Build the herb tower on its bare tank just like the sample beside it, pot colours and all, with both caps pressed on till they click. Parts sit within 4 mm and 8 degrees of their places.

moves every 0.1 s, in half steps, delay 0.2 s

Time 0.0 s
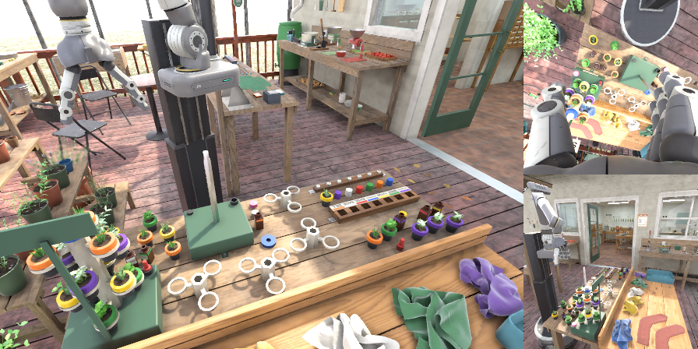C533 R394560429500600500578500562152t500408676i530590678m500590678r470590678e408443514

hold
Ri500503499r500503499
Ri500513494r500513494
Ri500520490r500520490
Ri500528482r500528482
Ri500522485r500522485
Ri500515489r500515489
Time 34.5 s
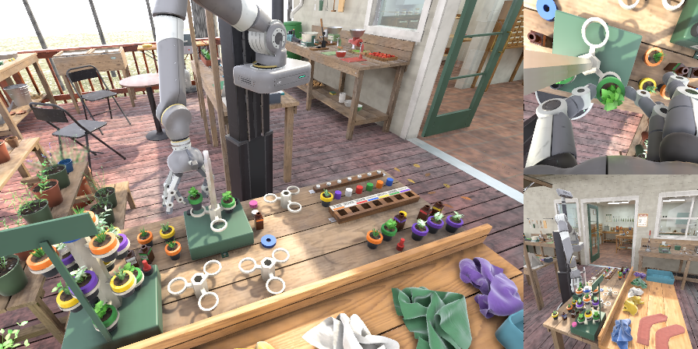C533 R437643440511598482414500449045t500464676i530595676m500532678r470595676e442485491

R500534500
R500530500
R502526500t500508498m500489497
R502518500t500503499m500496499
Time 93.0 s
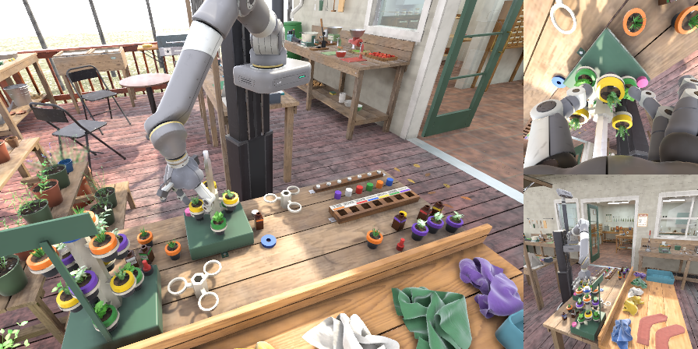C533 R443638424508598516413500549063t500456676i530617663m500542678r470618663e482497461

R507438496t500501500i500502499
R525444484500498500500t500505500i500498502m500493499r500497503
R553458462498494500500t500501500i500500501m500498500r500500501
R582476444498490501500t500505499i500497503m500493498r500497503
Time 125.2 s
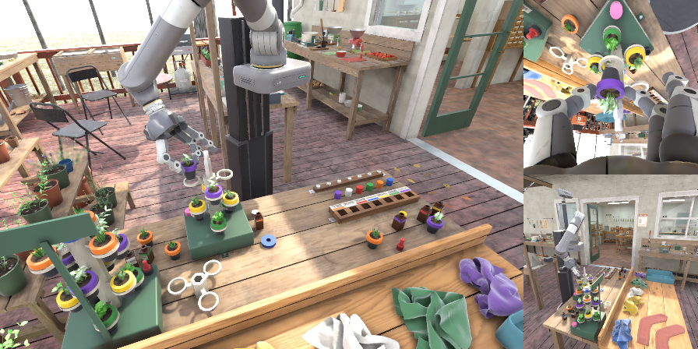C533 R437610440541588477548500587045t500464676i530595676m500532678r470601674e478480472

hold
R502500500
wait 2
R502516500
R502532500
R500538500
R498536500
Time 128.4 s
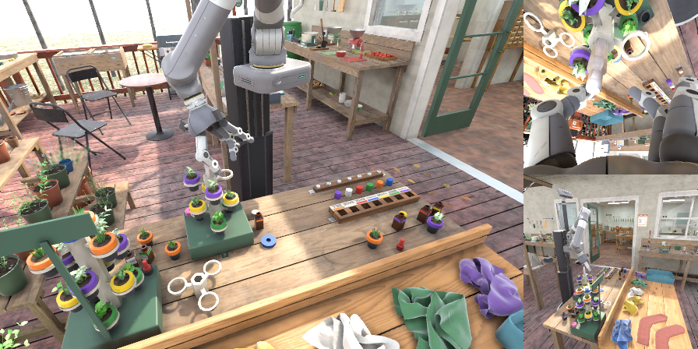C533 R471606434535591481548500588063t500456676i530616664m500542678r470623658e504468477

R629524487503516505500i500505496
R631526490503518503500i500504496e579500522
R628528493503518503500
R629530495503518505500i500503497
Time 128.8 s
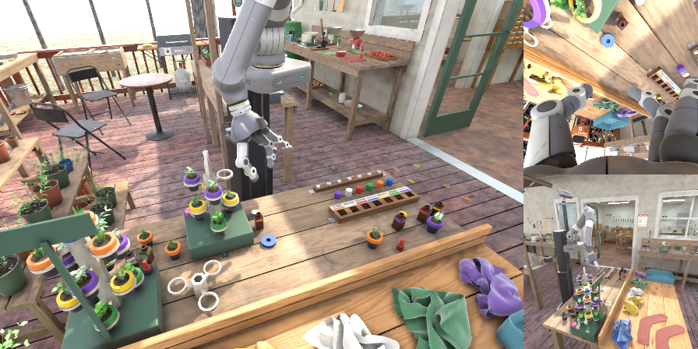C533 R500611431529593479558500582063t500456676i530622659m500542678r470623659e522465482

R629530497503520505500
R628530499503520503500
R628532501501520502500
R627532503501520502500
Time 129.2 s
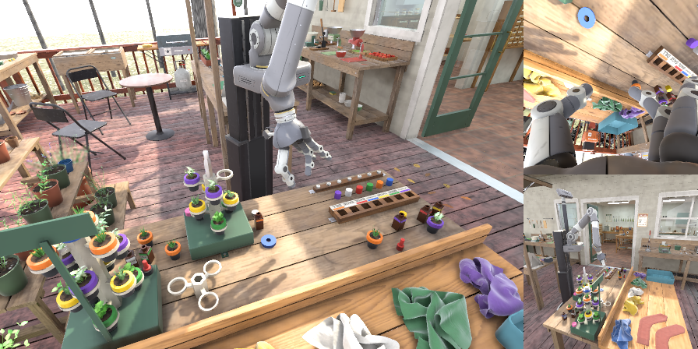C533 R529618430523595478570500572063t500456676i530622660m500542678r470623659e539467488

R627532503503520503500
R625532503503520503500
R616530505504518501500
R608526505504518501500
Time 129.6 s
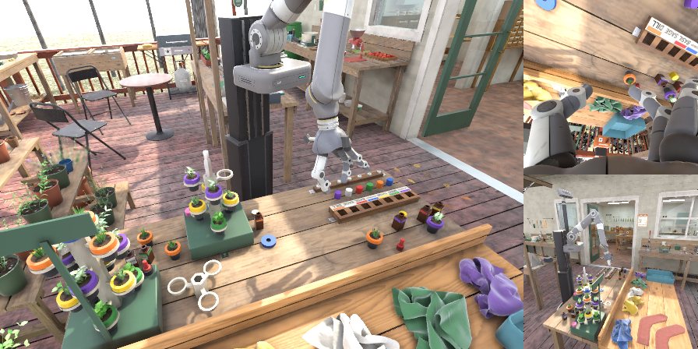C533 R557625430517596477580500560063t500456676i530623659m500542678r470623659e553472493

R604526504502518500500
R606528504502518500500
R611530503504518501500
R617530503504520501500
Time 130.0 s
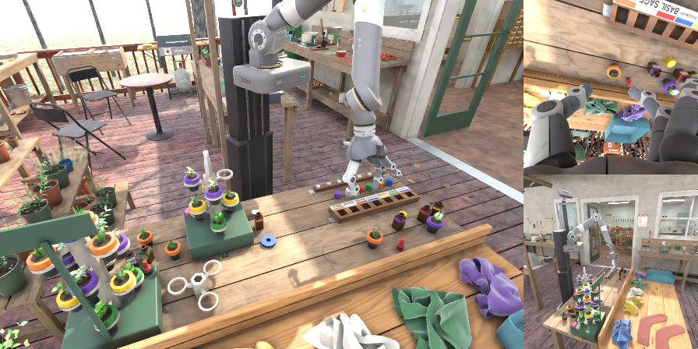C533 R582632432512597477588500548063t500456676i530623659m500542678r470623659e570482501

R620532506504520501500
R624534507502520500500
R625538505502522500500
R625540505504522499500
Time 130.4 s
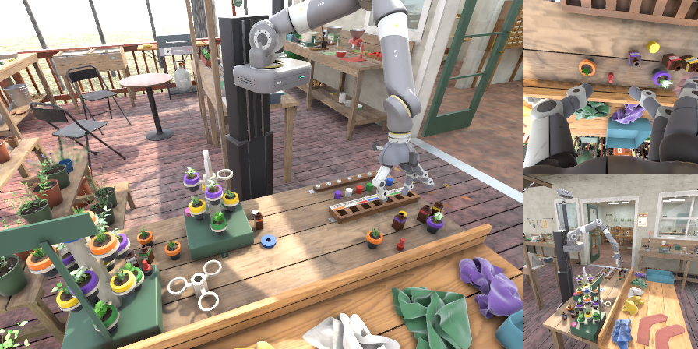C533 R608639433507598480594500535063t500456676i530623659m500542678r470623659e588500514

R619542503504520499500
R604542504502516499500
R588544502502514499500
R564544500501512496500
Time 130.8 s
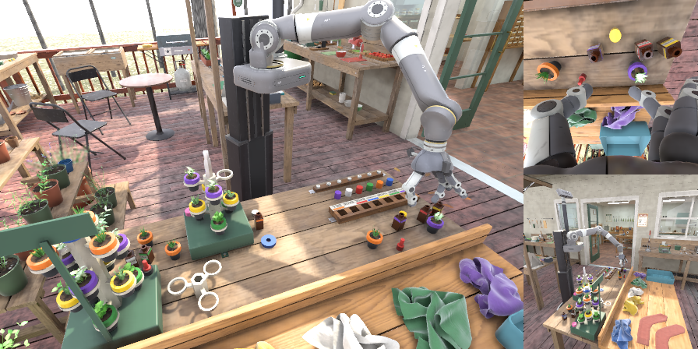C533 R635648434503598482598501519063t500456676i530623659m500542678r470623659e596523519

R539542500501508496500
R519526499
hold
hold
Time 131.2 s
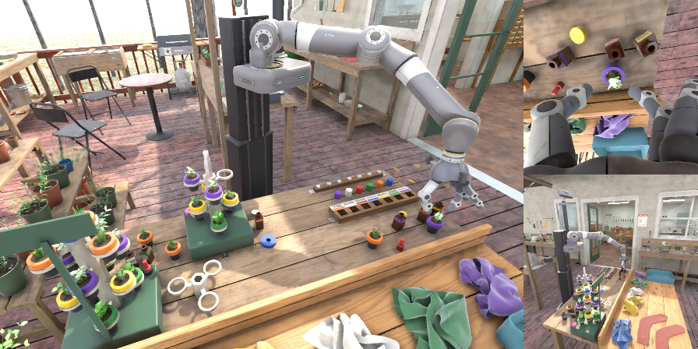C533 R650658436501598483599501511063t500456676i530623659m500542678r470623659e594541514

hold
hold
hold
hold
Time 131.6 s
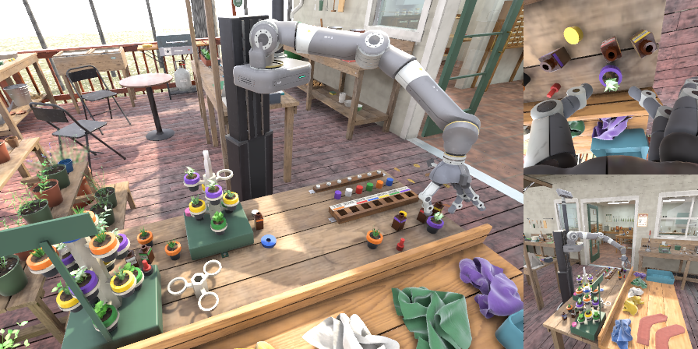C533 R651659435502598483599500511063t500456676i530623659m500542678r470623659e594542513

R499498498
hold
R499500498
hold
hold
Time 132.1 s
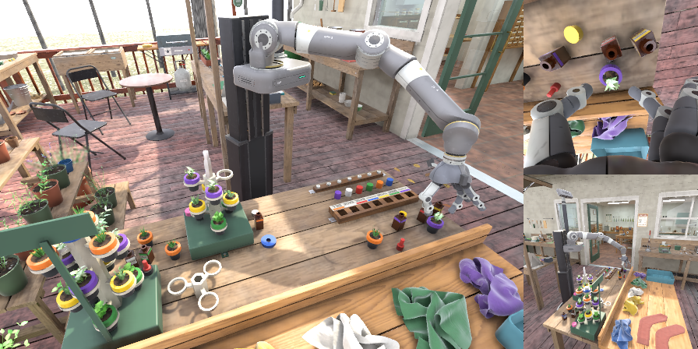C533 R651659435502598483599500511063t500456676i530623659m500542678r470623659e594542513

R500524500
R500546500
R498552500
R500544500t500504500i500502498m500496500r500502498
R498530500t500505500m500495500
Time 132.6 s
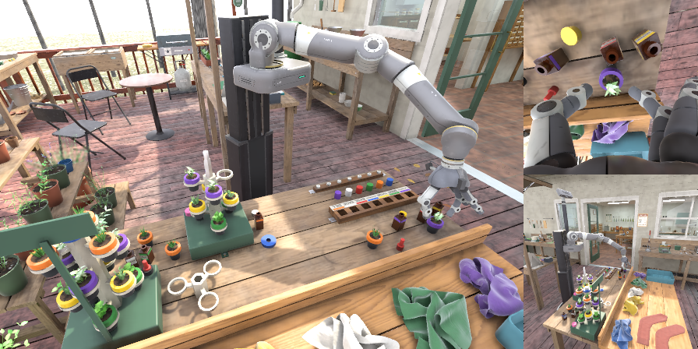C533 R651664435502599483599500510063t500456676i530623659m500542678r470623659e593547512

R500514498m500495500
R502506499t500505500m500495500
Rt500505500m500495500
Rt500505500m500495500
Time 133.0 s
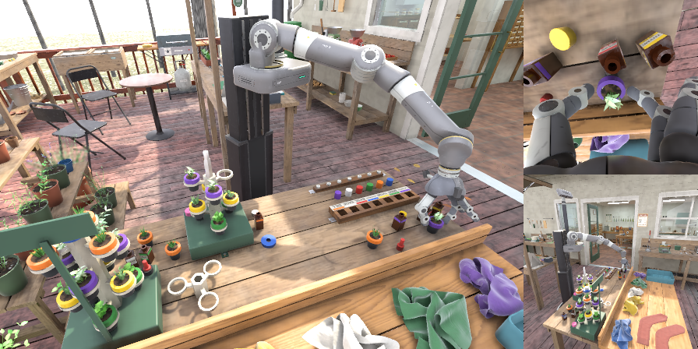C533 R651671435502598483599500510056t500459676i530622660m500539678r470622660e591554509

Rt500505500m500494500
R500500502t500501500m500498500
Rt500504499i500502498m500493498r500502498
R500496500t500507498i500498502m500487496r500498502
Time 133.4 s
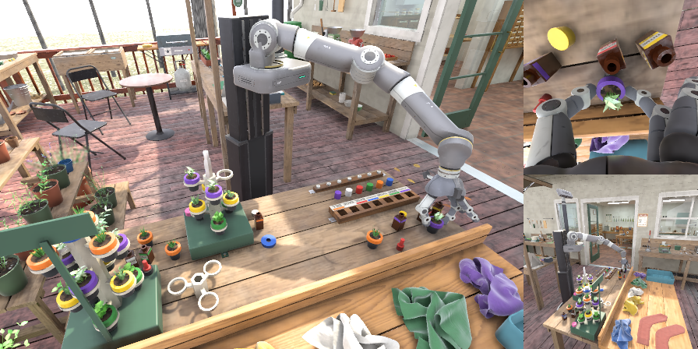C533 R651671435502598483599500510047t500464676i530622660m500534679r470622660e591554509

R500476500t500510497i500494505m500484495r500494505
R496452499i500492506m500485496r500492507
R484436498t500510497i500491506m500485496r500492506
R464434497t500510498i500493505r500493505
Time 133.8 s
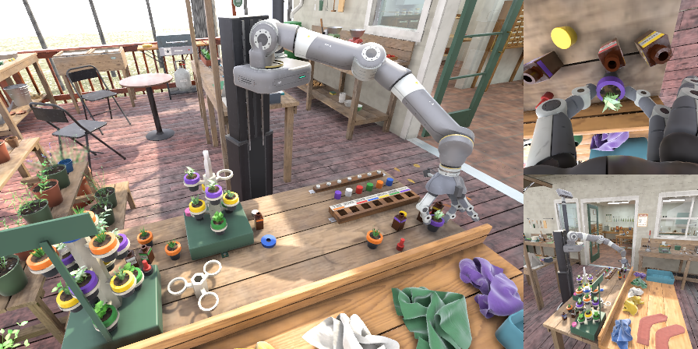C533 R651668435502598483599500511045t500464676i530618663m500533678r470618663e592552510

R437440495i500492505r500494504e513410522
R413448493500502502500i500492505r500494504e505406514
R396452494e498408508
R384454495502502500500i500494503r500496502e491412504
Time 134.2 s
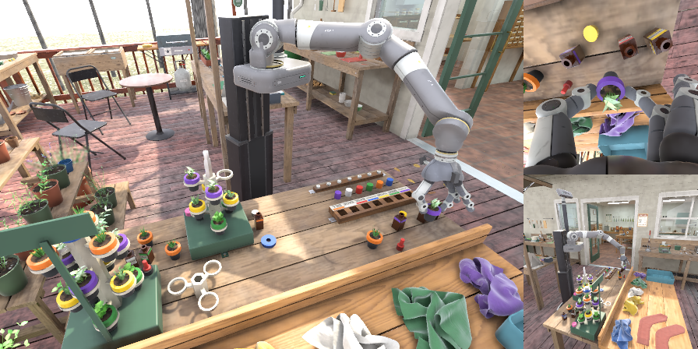C533 R640654434502598482599499510045t500464676i530608670m500533678r470609669e595534516

R377458498e484416498
R374460499501504502500i500495502r500498501e478420490
R374462501i500495502r500496502
R375462506
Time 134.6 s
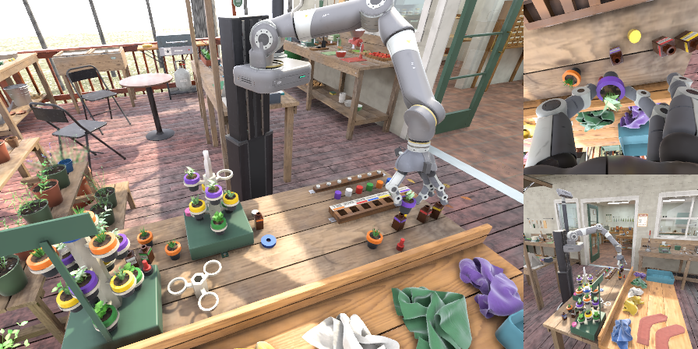C533 R614644433503598483600499509045t500464676i530601674m500533678r470604672e593513517

R374462509500502502500i500496502r500496502
R375464512r500497502
R375464512501502502500
R375464512
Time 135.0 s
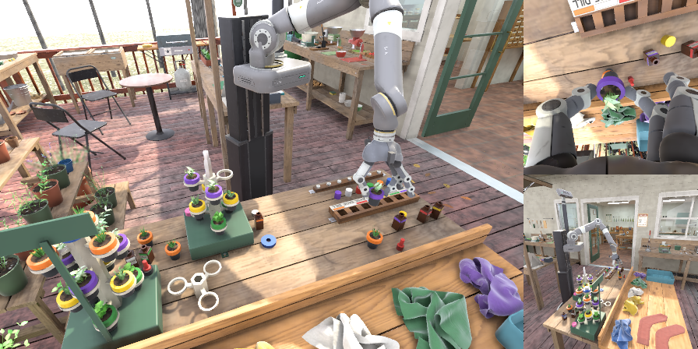C533 R587635434502598482600499508045t500465676i530596676m500533678r470600674e586495513

R377464514502502500500r500500499
R374466516
R374466516500502502500
R376466516500504502500r500496501
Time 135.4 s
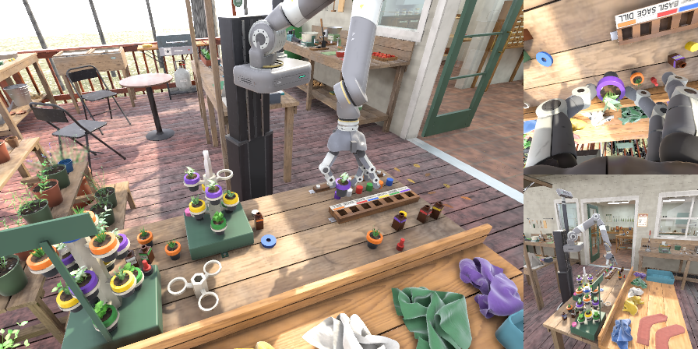C533 R559627437502598483600499507045t500465676i530594677m500533678r470598675e573481506

R376464516
R376466516
R374466516502502500500
R374466518
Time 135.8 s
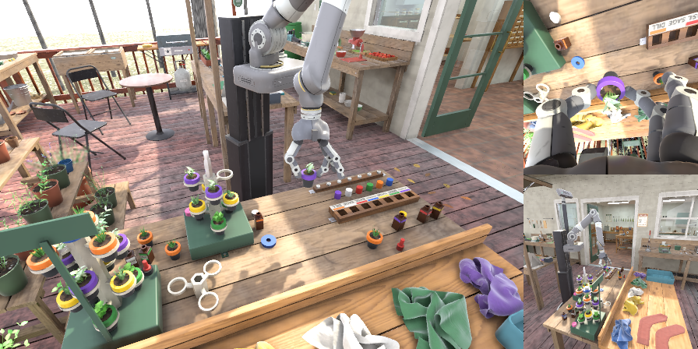C533 R531619440501598482600499505045t500465676i530594677m500533678r470595676e558469500

R376466518
R376468516501502502500
R376470516
R376470518500504500500
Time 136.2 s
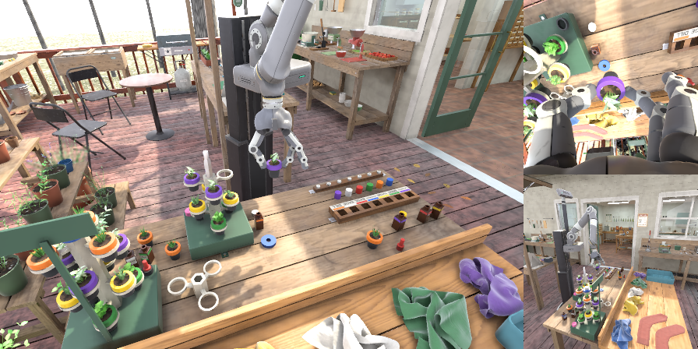C533 R503612444502598483600499504045t500465676i530594677m500533678r470595676e543462495

R380478517
R386488517
R410504512501502502500
R445522507
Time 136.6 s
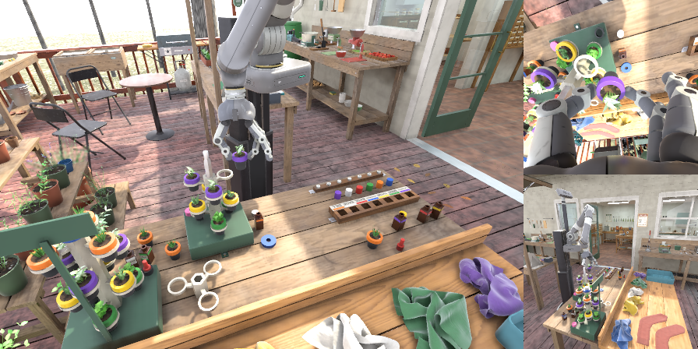C533 R475606447502598483600499502045t500465676i530594677m500533678r470595676e529460491

R475522502
R492510500
hold
hold
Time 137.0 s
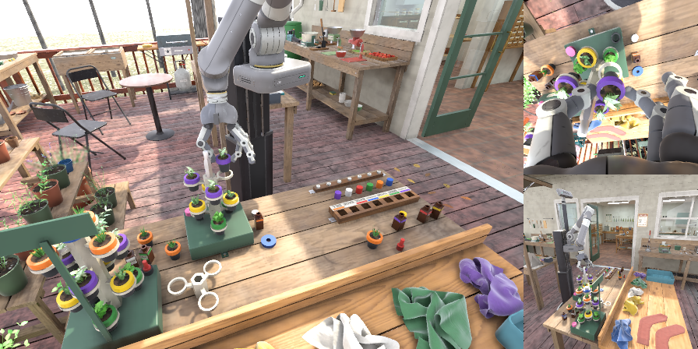C533 R464610449501599483600499502045t500465676i530594677m500533678r470595676e521464483

hold
R500516500
R500534500
R500538500
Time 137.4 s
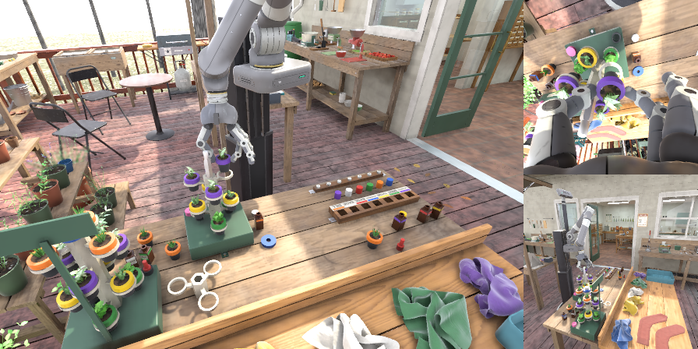C533 R464610449500599483600500502045t500465676i530594677m500533678r470595676e521464483

R500536498
R500532500
R502528500t500508498m500489497
R500518502t500503499m500496499
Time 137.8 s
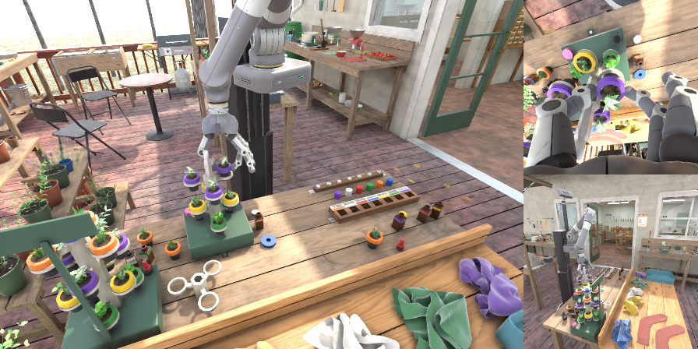C533 R464618448500599483600500502045t500465676i530594677m500533678r470595676e519469478

R500506500t500499500m500501500
Rt500498500m500502500
Rt500496500m500503500
Rt500495500m500504500
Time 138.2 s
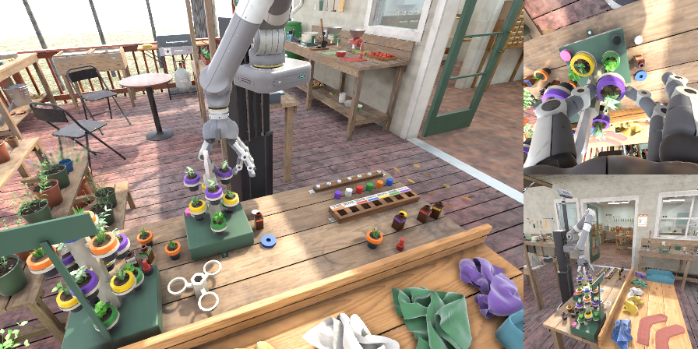C533 R464622448500599483600500502048t500464676i530594677m500534678r470595676e518472475

Rt500493500i500515492m500507500r500513493
Ri500517491r500520489
Ri500517490
R501500502i500516489r500517489
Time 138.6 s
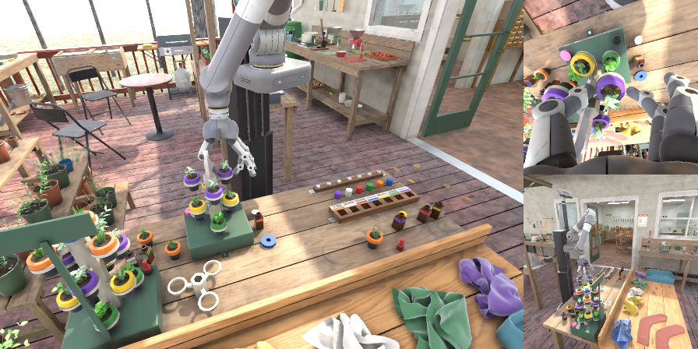C533 R464622448500599483600500502058t500458676i530601673m500540678r470600673e518472475

Ri500514489r500511492
R500502502r500509493
Ri500506495
hold
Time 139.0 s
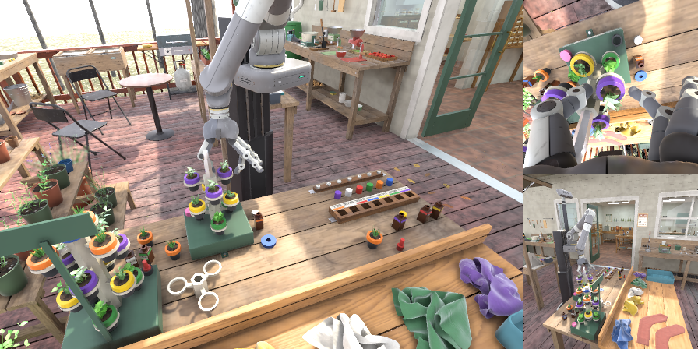C533 R464622449500599483600500502063t500456676i530620661m500542678r470621660e518472475

Rr500501499
R500486500t500505500m500495500
R500464500
R502446500m500495500
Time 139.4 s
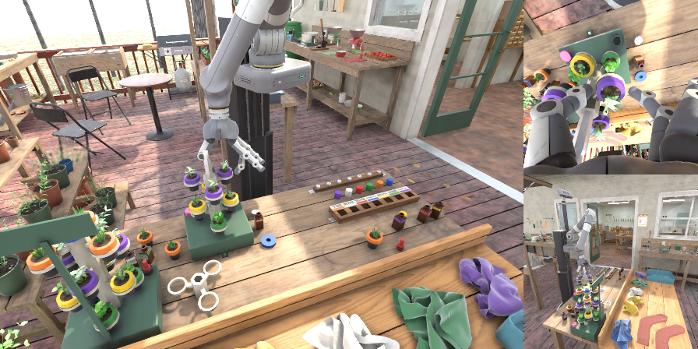C533 R464622449500599483600500502063t500456676i530625657m500542678r470624658e518472475

R506436501t500502500
R522440493500498500500t500505500i500498502m500492499r500497503
R548454481502496500500t500501500i500499500m500497500r500499500
R569476462504490501500t500506499i500498502m500492498r500497502
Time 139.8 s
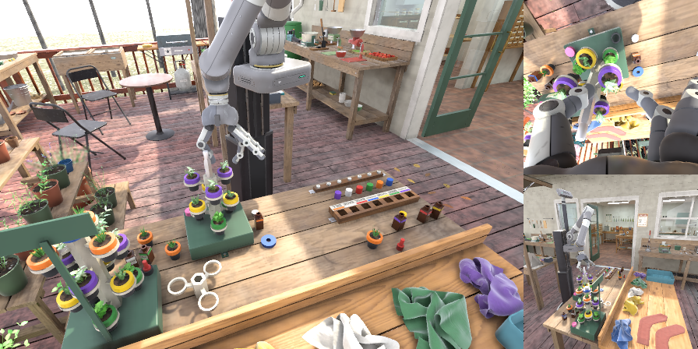C533 R465609449500598483600500502054t500460676i530625657m500537678r470624657e520464483

R579498440504486501500t500499500i500502498m500503500r500501499
R560520416506482501500t500499500i500505496r500505496
R530538396506478500500i500504497m500505501r500505496
R499552388506476500500i500502498r500504496
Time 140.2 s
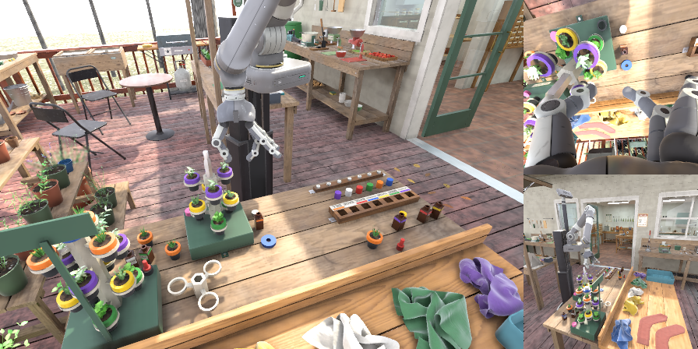C533 R480605439501599485599500510046t500463675i530622659m500533677r470619662e530462489

R474558390506478500500
R458560397506478501500
R446562404504478501500i500502498r500504496
R436566410504480501500
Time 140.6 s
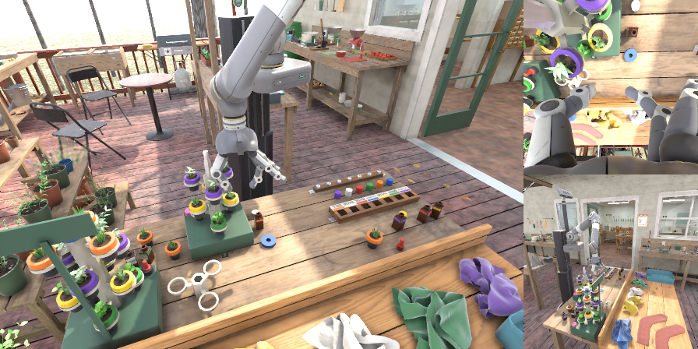C533 R479617415502600492596500527051t500462675i530623658m500536678r470622660e532479473

R431568413502482500500
R430566418501482502500
R432564425501484502500
R437564430501484502500
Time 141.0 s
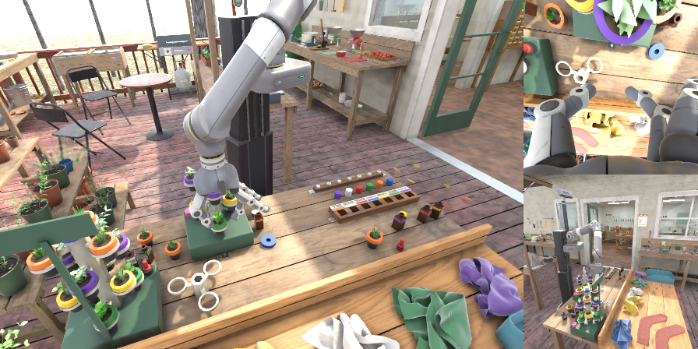C533 R466632395502600497591499542051t500462675i530623659m500536678r470622660e520501458

R443562440500486502500
R451560450500490502500
R464558464500492502500
R477554478
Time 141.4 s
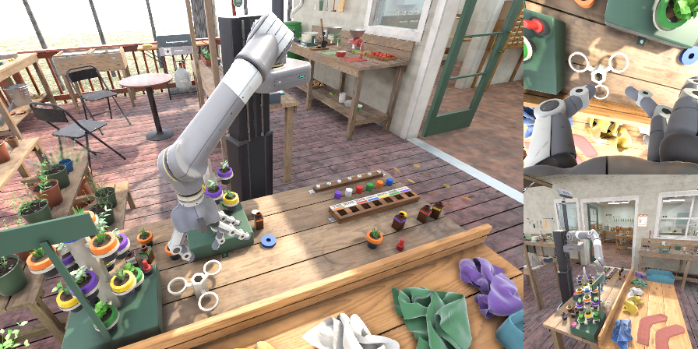C533 R454646380500600501585499552051t500462675i530623659m500536678r470622660e504525451

R486536490496498499500
R494514499
R498502500
hold
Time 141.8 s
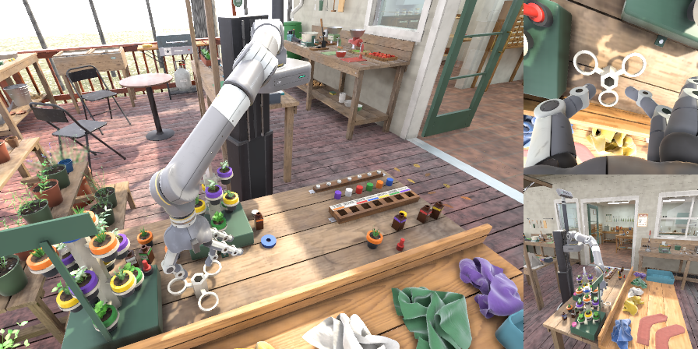C533 R450655376500600501584499555051t500462675i530623659m500536678r470622660e494540451

hold
hold
hold
R500522500
